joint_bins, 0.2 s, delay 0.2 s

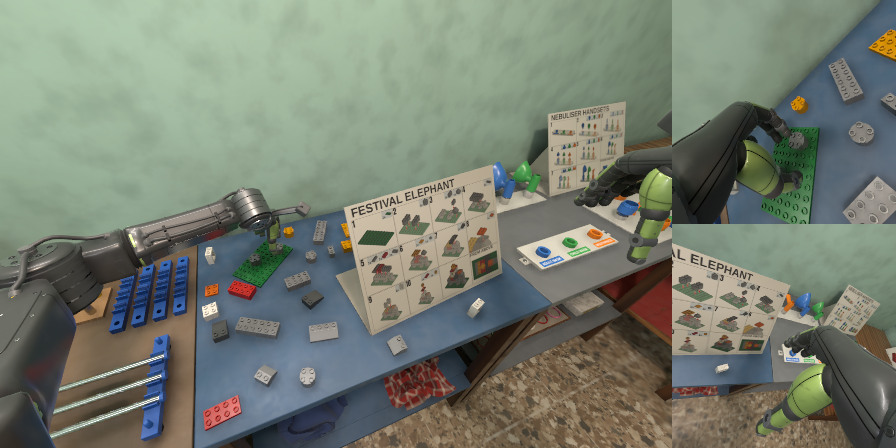R joints 91 67 -55 114 -101 96 -138, 451 -308 356, -1 0 -100, 100 1 -1, 96, tips 15 -12 123, 21 106 124, 4 106 125, -13 107 122, -28 104 102. L joints 71 45 -80 88 42 -69 68, 603 266 82, 1 0 -100, -95 -31 -1, 46, tips 15 -16 124, 24 -78 125, 7 -77 125, -10 -40 66, -21 -39 60. Torso joints 400. Base. Camera 107 14 598, 75 13 -65, 17 -99 0

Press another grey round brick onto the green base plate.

128 128 128 128 128 128 128 255 128 128 128 128 128 128 128 128 128 128 128 128 128 128 128 128 126 129 123 141 144 98 123 128 128 128 128 128 128 128 128 128 128 128 128 128 128 128 128 128 128 128
